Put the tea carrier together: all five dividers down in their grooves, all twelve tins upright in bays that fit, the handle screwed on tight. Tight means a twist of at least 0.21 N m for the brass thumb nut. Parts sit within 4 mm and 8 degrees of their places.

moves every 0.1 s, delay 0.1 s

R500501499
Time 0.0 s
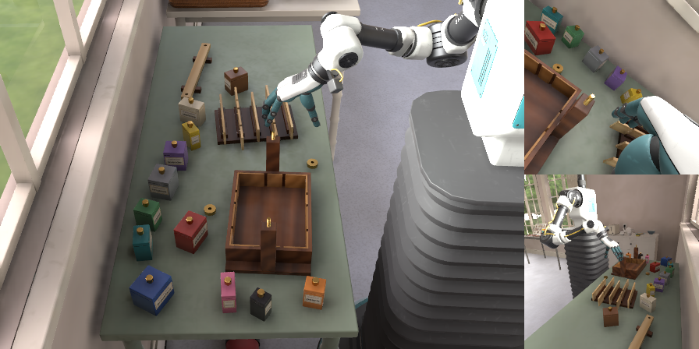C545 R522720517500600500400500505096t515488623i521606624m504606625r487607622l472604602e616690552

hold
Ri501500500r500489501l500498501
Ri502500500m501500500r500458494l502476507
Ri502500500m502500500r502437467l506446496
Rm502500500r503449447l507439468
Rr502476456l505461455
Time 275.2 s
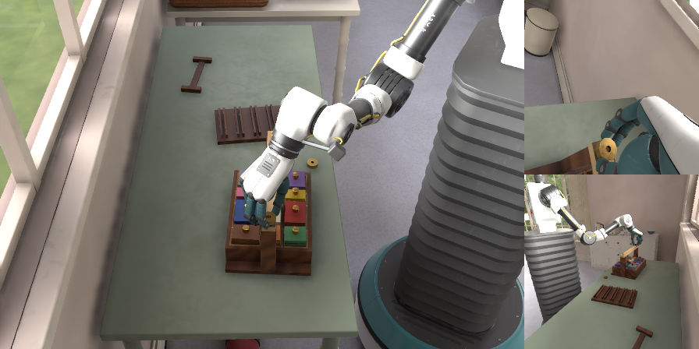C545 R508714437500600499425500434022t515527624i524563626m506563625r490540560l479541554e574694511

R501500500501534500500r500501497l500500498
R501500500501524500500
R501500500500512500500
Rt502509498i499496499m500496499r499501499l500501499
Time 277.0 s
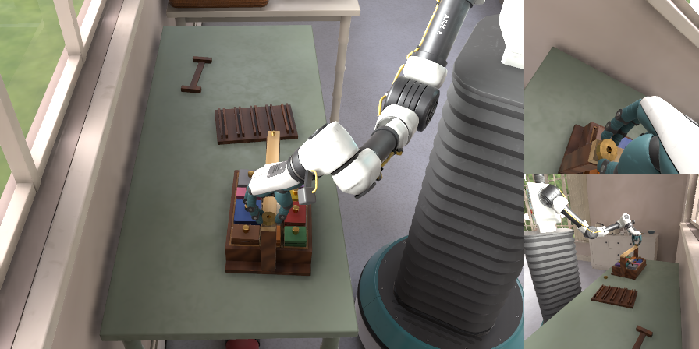C545 R508714436500600500405500530021t513527624i524562625m507563625r490543556l478542551e583686489

R502499501500526500500t507529489i498487495m499485493
R502499501500525500500
R502499501500525500500
R502499501500526500500t509528490m498484493
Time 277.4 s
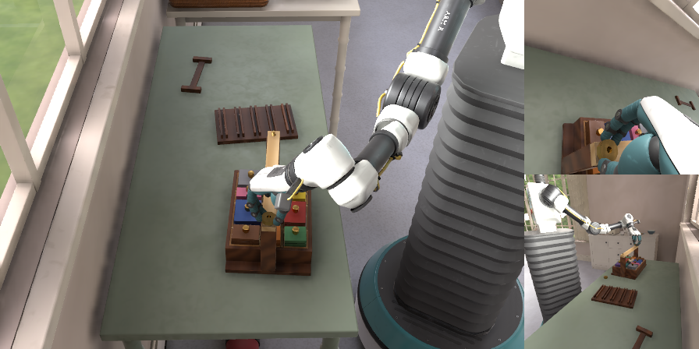C545 R508714436500600500420500560019t512528624i524561625m507564625r490543556l478542551e581679482

R502499501500526500500
R502499501500524500500
R503499501500516500500
R503499501500508500500t512528490i497489496m500483492
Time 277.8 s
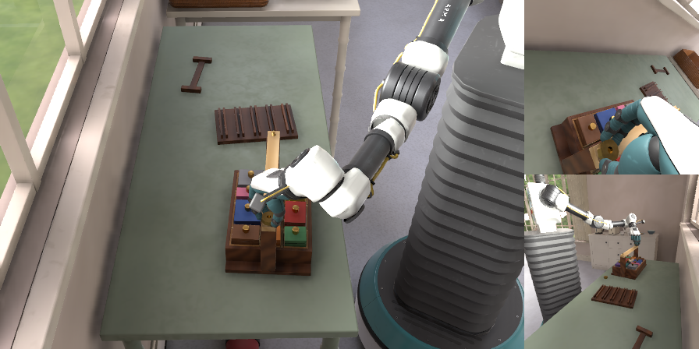C545 R507715436500600500444500583019t511529624i525560625m505564626r490543556l478542551e577667475

hold
hold
Rt514527490
Rt507514496i498494498m500491496
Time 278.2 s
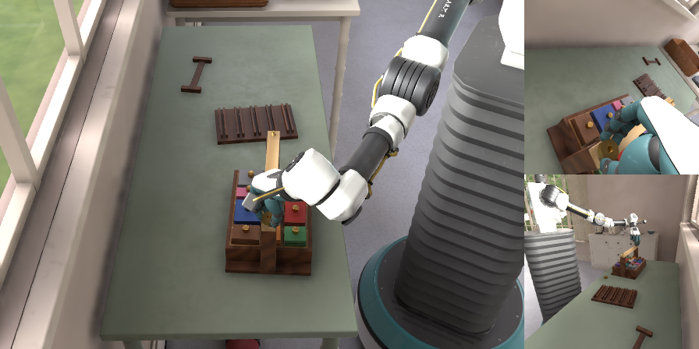C545 R507714436499600500449500586018t510530624i525560625m506565626r490543556l478542551e576664474

Rt499500500i500499500m500499500
Rt500498500i500502500m500502500
Rt500496500i500504500m500504500
Rt502493500i500509500m500507500r500499502l500499501
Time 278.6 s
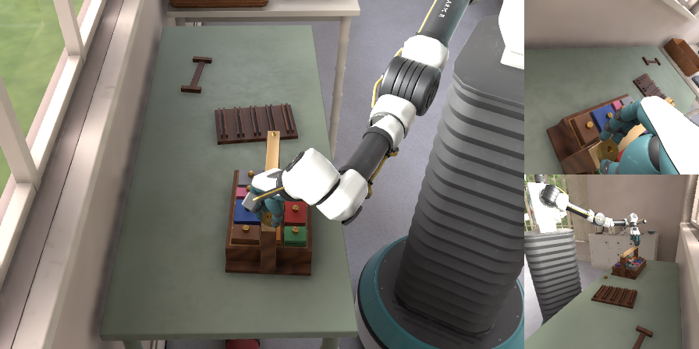C545 R507714436499600500450500586022t509527624i526561625m506566626r490543556l478542551e576664474

R502501501t504494500i500510500m500506500r500498504l500498504
Rt504497500i498508499m500502499r500499503l500499503
Ri498502500r501497504l501498503
Rr500499505l501499504
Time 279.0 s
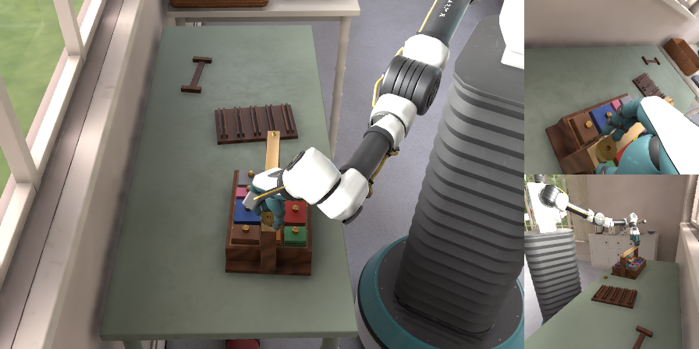C545 R508714436500600500450500586036t512521624i525571625m506572626r490541559l478540554e576664474

hold
Rt501501500r500501503l500501503
Rl500500502
R502495501r500500501
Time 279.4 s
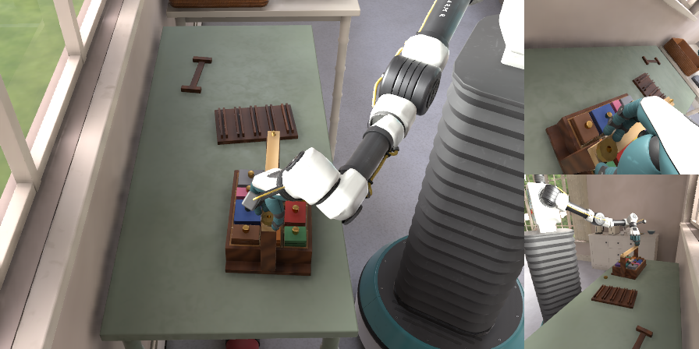C545 R508714436500600500450500586035t514522624i524571625m506571625r490540565l479539558e576664474

R501488501r500500501
R502480501500496500500
R504475504500490500500
R507476508500485500500
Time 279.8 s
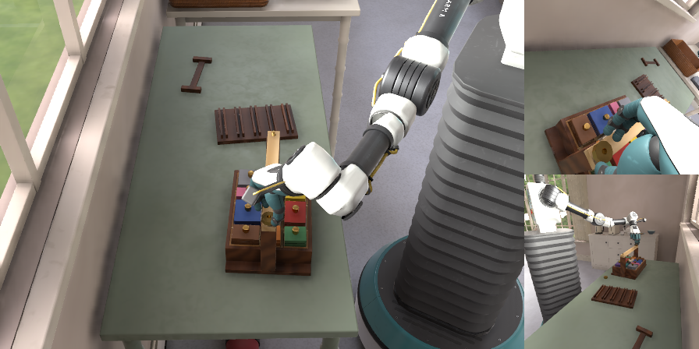C545 R508710437500600500448500586034t515522624i524571625m506571625r490540566l478539560e576664474

R510482513500483500500
R511491515500482500500
R512497516500482500500
R511500515501484500500
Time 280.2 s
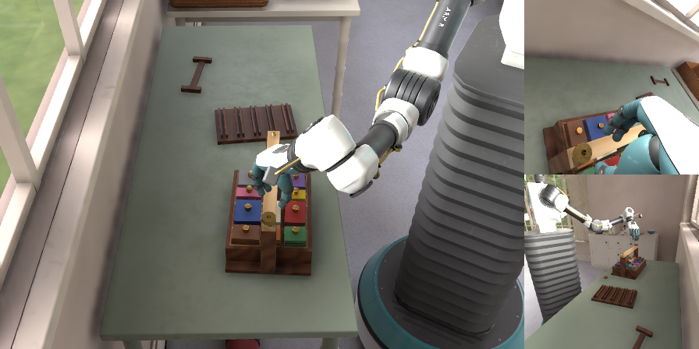C545 R511703441500600499431500572034t515522624i524571625m506571625r490540566l478539560e580677481

R510500513501487500500
R507500509500492500500
R504500505500496500500
hold
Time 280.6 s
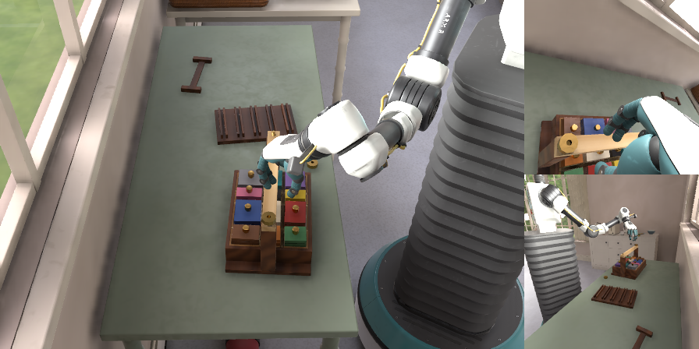C545 R514702446500600500419500559034t515522624i524571625m506571625r490540566l478539560e583685487

hold
hold
B496500496
B484499485
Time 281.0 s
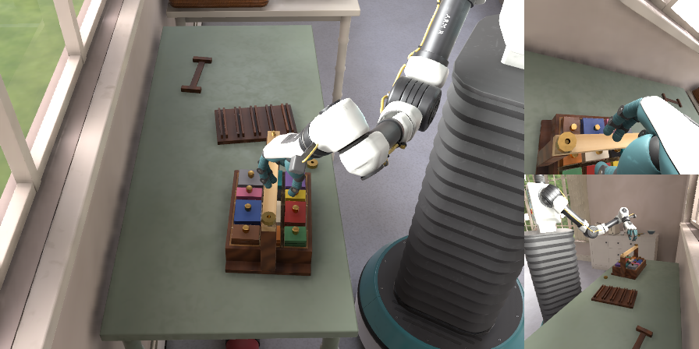C545 R514703446500600500418500558034t515522624i524571625m506571625r490540566l478539560e583685488

B468499469
R504498506 B455499456
B447499449
B448498450
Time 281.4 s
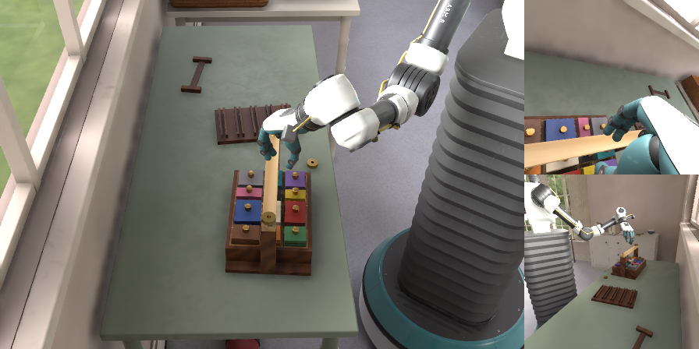C545 R514703466500600501423500564034t515522624i524571625m506571625r490540566l478539560e587686504

B457498458
B472499472
hold
hold
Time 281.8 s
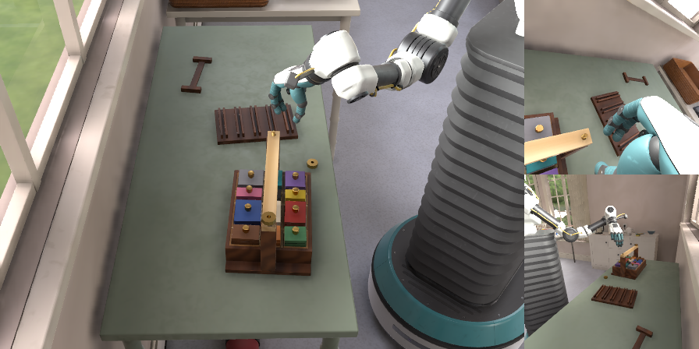C545 R519702503500600499432500573034t515522624i524571625m506571625r490540566l478539560e594685527

hold
hold
hold
hold
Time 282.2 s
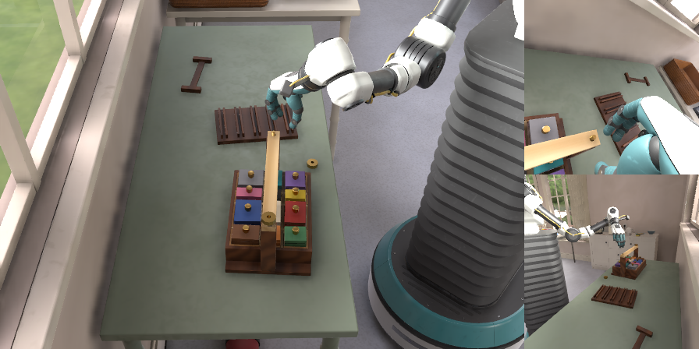C545 R517703499501600501432500573034t515522624i524571625m506571625r490540566l478539560e594685527

hold
hold
hold
hold
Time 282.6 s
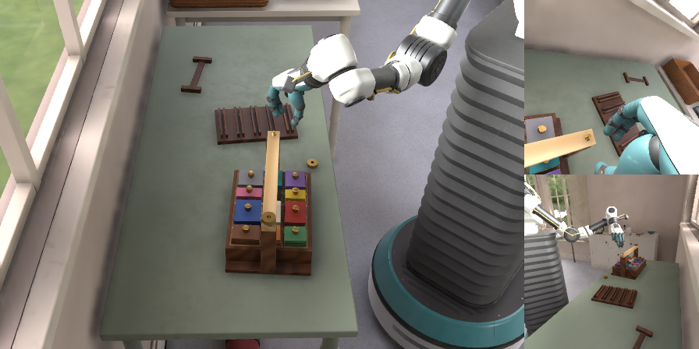C545 R518703501500600500432500573034t515522624i524571625m506571625r490540566l478539560e594685528

hold
R506494505500498500500t500496500i500503500m500503500
R511490510500495500500
R516493515500489500500i500503500
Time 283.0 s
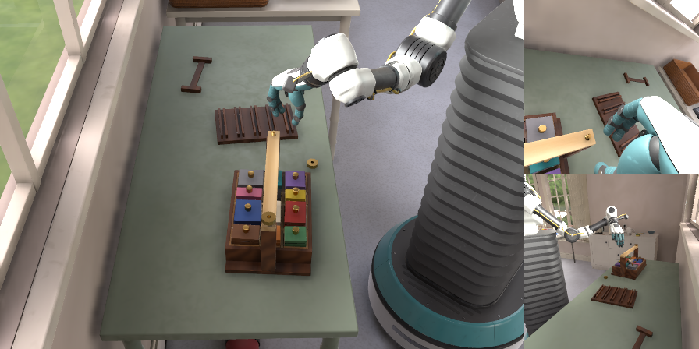C545 R519701501500600500430500572037t515521624i524573625m506573625r490540566l478539560e595686528

R518501518500484500500
R520508519500481500500
R520512519500480500500
R519517518500481500500
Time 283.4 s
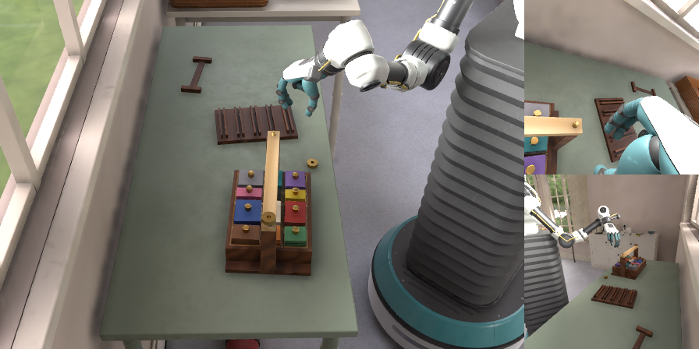C545 R526702508500600500417500555041t515519624i524575625m506574625r490540566l478539560e600693536

R518521517500481500500
R517527516500481500500
R515532515500480501500
R513538513500480501500
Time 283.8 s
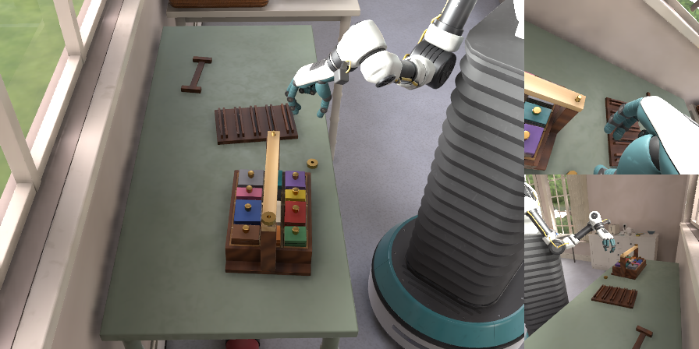C545 R532711515500600500405500532041t515519624i524575625m506574625r490540566l478539560e609702549

R512542510500480500500
R510545507500481500500
R507547506500481500500
R505550504500481500500
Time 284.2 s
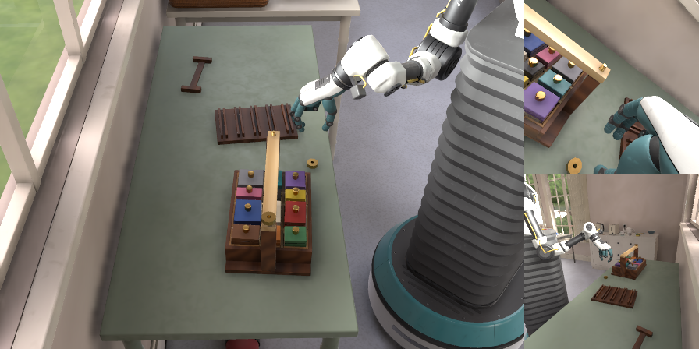C545 R536727519500600500400500505041t515519624i524575625m506574625r490540566l478539560e617707565

R504549503499482500500
R503543502499488500500
R502534501500494500500
R500520499500498501500
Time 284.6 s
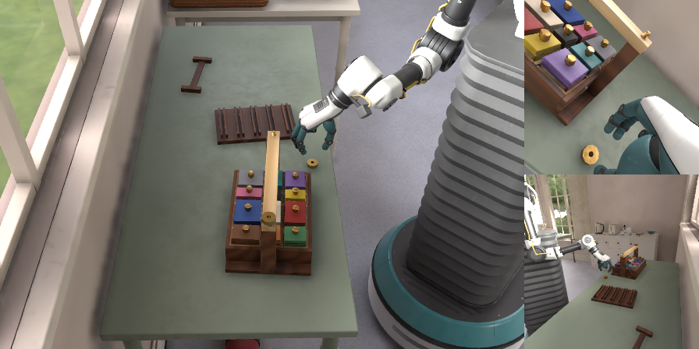C545 R537744520500600500401500485041t515519624i524575625m506574625r490540566l478539560e621708576

hold
hold
R501501500
hold
R501506499
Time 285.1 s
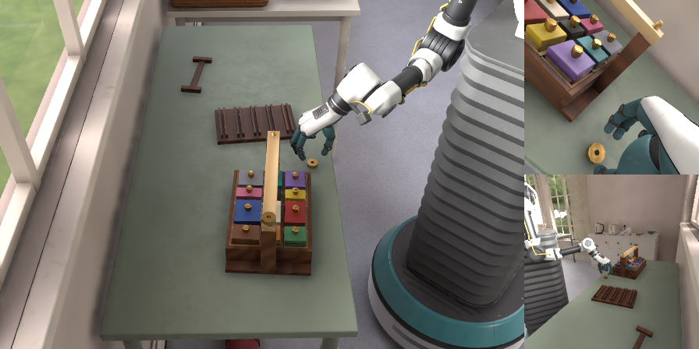C545 R537748520500600500401500483041t515519624i524575625m506574625r490540566l478539560e622708576

R500514499
R500520499t500505500i500495500m500496500
R501519499
R501514499t500505500i500495500m500496500
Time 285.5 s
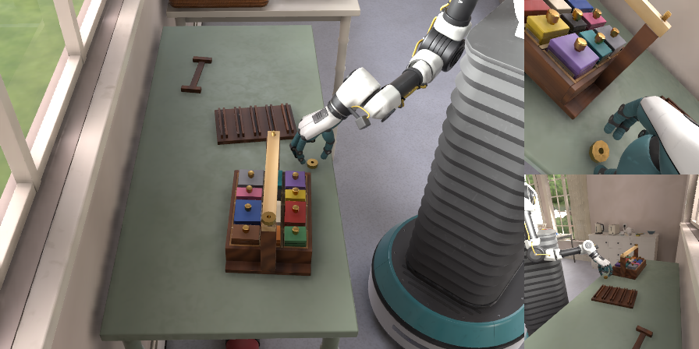C545 R537751520500600500401500483041t515519624i524575625m506574625r490540566l478539560e623708576

Rt500504500i500495500m500496500
Ri500495500m500496500
Rt500503500i500495500m500496500
Rt500503500i500495500m500496500
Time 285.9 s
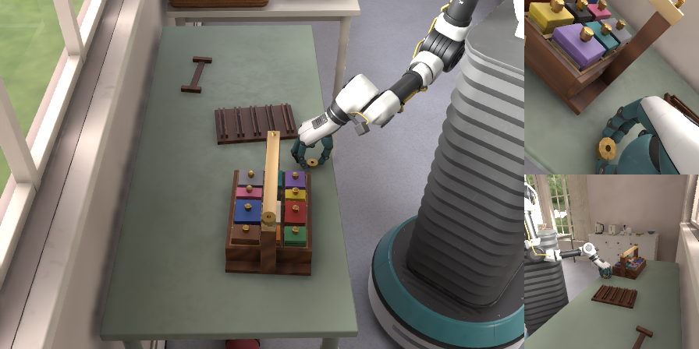C545 R537755520500600500401500483028t515525624i524567625m506568625r490540566l478539560e623708576

Rt500503500i500497500m500496500
Rt500499500i500500499m500496500
R501499499m500496500
R501491499t500502500i500497500m501500500
